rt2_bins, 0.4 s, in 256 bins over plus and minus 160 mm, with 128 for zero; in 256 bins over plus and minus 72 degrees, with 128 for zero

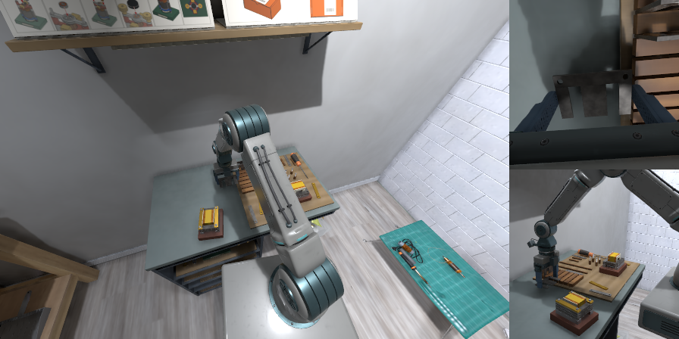R 592 180 49, 0 1 -100, 14 -99 -1, 96. Base. Camera 2 137 748, 67 -11 -73, -17 -99 0

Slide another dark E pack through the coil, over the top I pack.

0 114 57 141 128 128 128 37 128 128 128
